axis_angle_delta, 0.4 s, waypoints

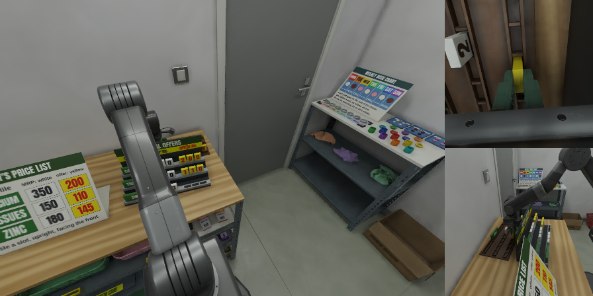R 703 -15 56, 0 0 -100, -99 12 0, 11. Base. Camera -90 -34 733, 68 -31 -66, -41 -91 0

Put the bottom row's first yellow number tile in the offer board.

position: -1.6 -0.5 14.4; rotation: 0.12 -0.99 -0.02 0.1; gripper: 0.0
base: 0.0 0.0 0.0
